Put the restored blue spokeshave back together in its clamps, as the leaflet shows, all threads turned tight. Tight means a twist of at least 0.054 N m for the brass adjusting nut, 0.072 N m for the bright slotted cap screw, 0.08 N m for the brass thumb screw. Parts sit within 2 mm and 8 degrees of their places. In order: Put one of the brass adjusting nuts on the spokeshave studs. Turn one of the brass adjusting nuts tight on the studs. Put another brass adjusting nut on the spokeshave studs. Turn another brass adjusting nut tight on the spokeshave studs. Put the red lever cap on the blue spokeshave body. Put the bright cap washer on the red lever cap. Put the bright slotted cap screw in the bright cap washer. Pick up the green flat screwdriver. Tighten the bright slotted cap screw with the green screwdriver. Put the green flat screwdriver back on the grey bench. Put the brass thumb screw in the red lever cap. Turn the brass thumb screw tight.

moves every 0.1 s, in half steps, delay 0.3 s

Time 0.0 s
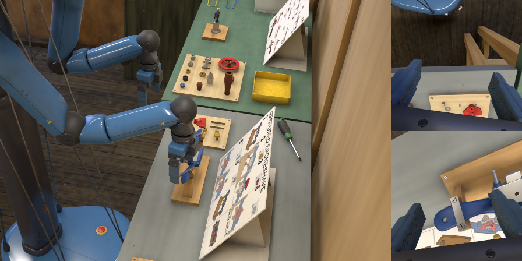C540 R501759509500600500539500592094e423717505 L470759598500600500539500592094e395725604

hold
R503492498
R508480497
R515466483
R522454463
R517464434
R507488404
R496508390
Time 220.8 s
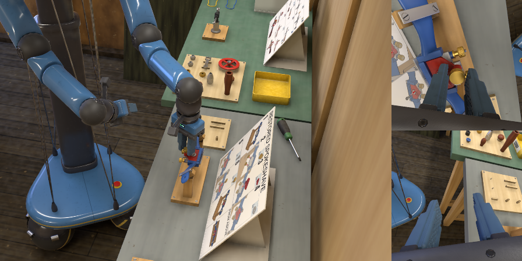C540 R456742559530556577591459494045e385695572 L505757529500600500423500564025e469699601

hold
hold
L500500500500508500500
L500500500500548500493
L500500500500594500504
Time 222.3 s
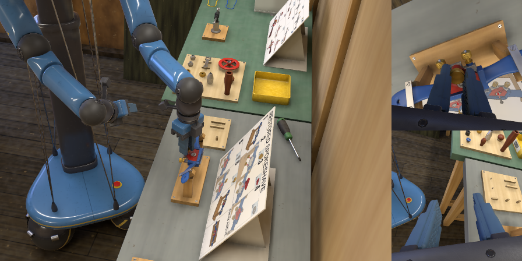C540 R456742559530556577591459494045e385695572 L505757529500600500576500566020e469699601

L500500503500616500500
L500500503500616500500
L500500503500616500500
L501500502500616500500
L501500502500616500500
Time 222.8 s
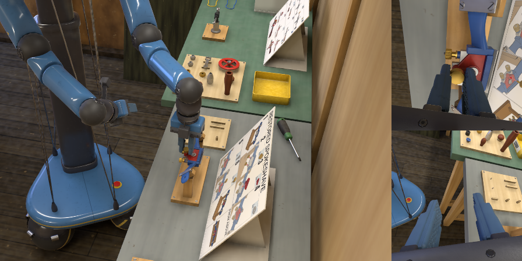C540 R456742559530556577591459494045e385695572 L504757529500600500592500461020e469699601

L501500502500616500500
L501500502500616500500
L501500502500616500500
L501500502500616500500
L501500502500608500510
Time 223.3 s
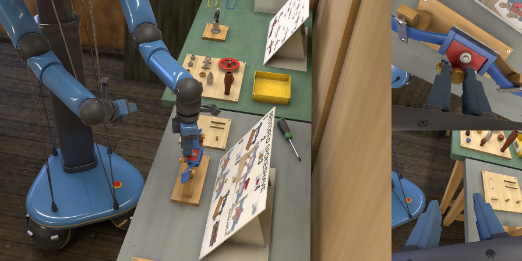C540 R456742559530556577591459494045e385695572 L504757529500600501504501400020e469699601

L501500502500568500506
hold
hold
L501500502500500500500
hold
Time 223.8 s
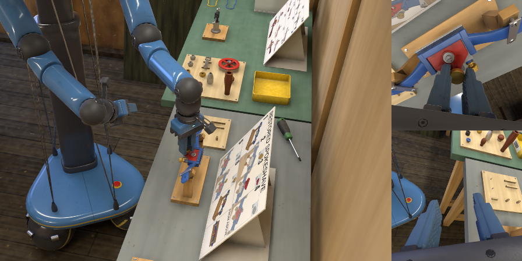C540 R456742559530556577591459494045e385695572 L504757529500600501422501437020e469699601

L500498500500492500500
L499498498500450500500
L497498500500406500500
L498500501500388500500
L500500500500384500500
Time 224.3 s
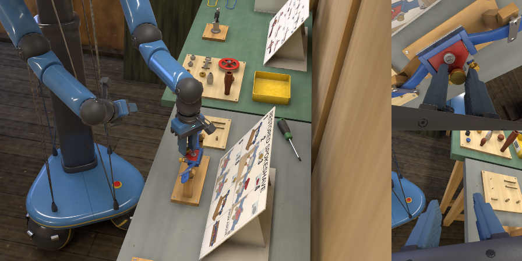C540 R456742559530556577591459494045e385695572 L505758530500600501420501440026e469699601

L500500500500384500500
L500498500500384500500
L500498500500382500500
L500498500500384500500
L498500501500384500500
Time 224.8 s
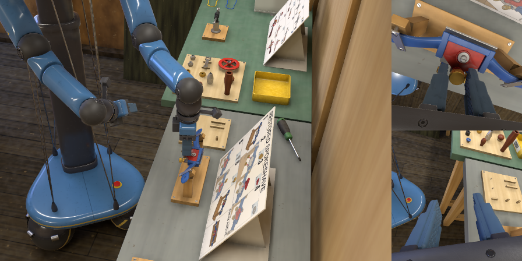C540 R456742559530556577591459494045e385695572 L505758529500600500512500401026e469699601

L498500501500384500500
L500500500500384500500
L500500500500384500500
L501498502500384500500
L498498501500384500500
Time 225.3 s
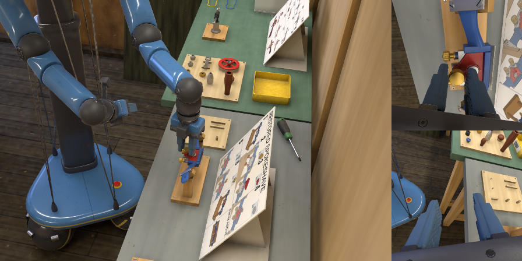C540 R456742559530556577591459494045e385695572 L504757529500600500595500468026e469699601

L498500501500384500500
L500500500498384501500
L500500500498384501500
L501500502501384502500
L498498501501384502500
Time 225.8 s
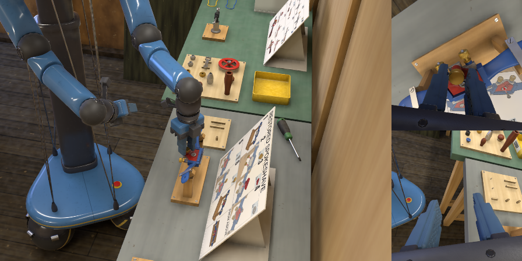C540 R456742559530556577591459494045e385695572 L504757529500600500570500572026e469699601

L500498500500384500500
L500500500500384500500
L500500500500392500500
L500498500500434500500
L498498501500478500500
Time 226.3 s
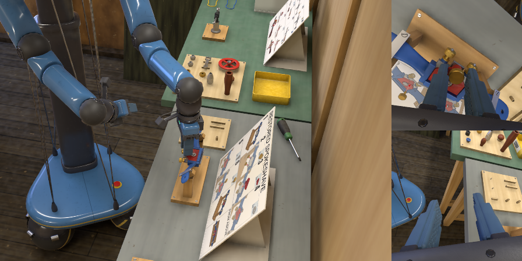C540 R456742559530556577591459494045e385695572 L505757529500600500466500594026e469699601

hold
hold
L500500500500500500490
hold
hold
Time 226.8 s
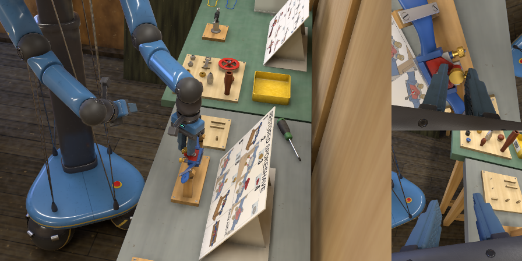C540 R456742559530556577591459494045e385695572 L504757529500600500423500564026e469699601

hold
L500498500499510498493
L500498500499550498500
L500498500500594500500
L500498500500612500500
L498498501500616500500
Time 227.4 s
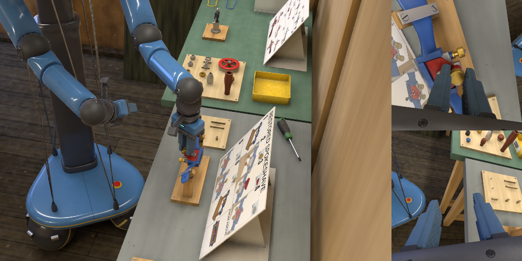C540 R456742559530556577591459494045e385695572 L505757529500600500425500566019e469699601

L498498501500616500500
L498498501500616500500
L500498503500616500500
L500498503500616500500
L500498503500616500500
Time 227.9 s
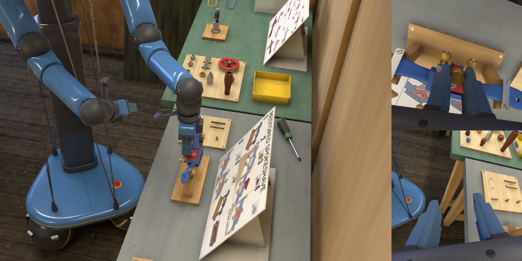C540 R456742559530556577591459494045e385695572 L505758529500600500518500598019e469699601

L500498503500616500500
L500498503500616500500
L500498503500616500500
L500498503500616500500
L500498503500616500500
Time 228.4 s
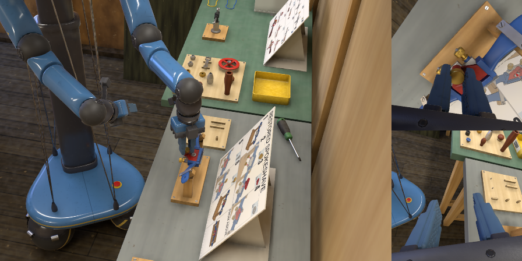C540 R456742558530556577591459494045e385695572 L505758529500600500596500526019e469699601

L500498503500616500500
L501498502500616500500
L501498502500616500500
L501498502500616500500
L501498502500618500500
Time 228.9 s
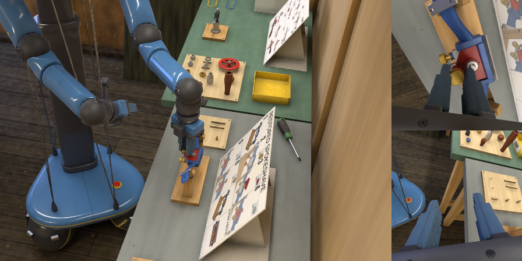C540 R456742559530556577591459494045e385695572 L504758529500600500566500425019e469699601

L501498502500618500500
L500498503500618500500
L500498503500608500500
L500500503500568500500
L500500503500524500500
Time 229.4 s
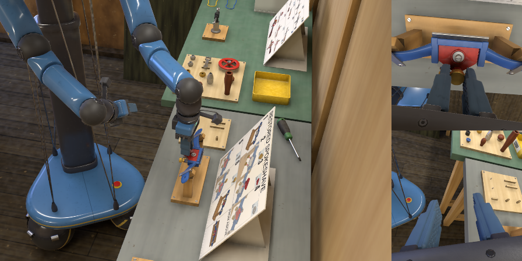C540 R456742559530556577591459494045e385695572 L505758529500600500461500408020e469699601

L500500503500504500504
hold
hold
hold
hold
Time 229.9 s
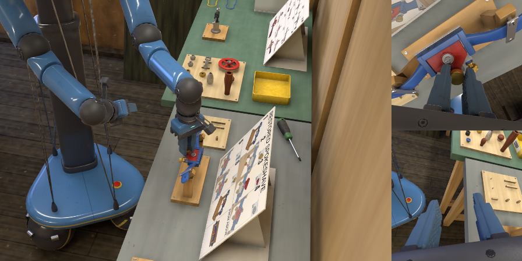C540 R456742559530556577591459494045e385695572 L505758529500600500420500440019e469699601

hold
hold
L500500503500500500510
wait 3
L500492500
L500482500
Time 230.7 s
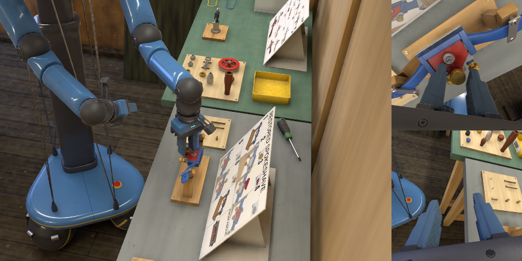C540 R456742559530556577591459494045e385695572 L505758529500600500420500440029e469699601

L498464501500500500507
L498442501
L500428500500500500517
L500424500
L500436500500500500519
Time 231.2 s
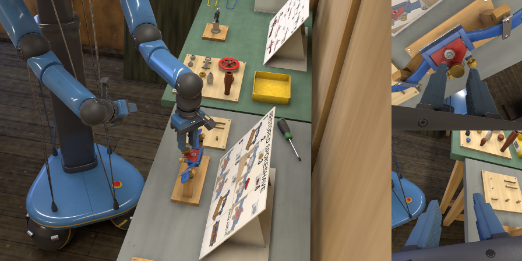C540 R456742559530556577591459494045e385695572 L505752529500600500420500440029e469699601

L498458501
L498478501
L500490500
hold
hold
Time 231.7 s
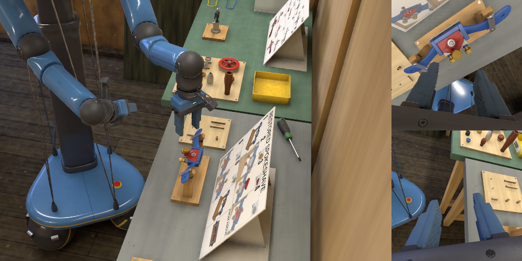C540 R456742559530556577591459494045e385695572 L505736529501600500420500440049e470697599

hold
hold
hold
hold
hold
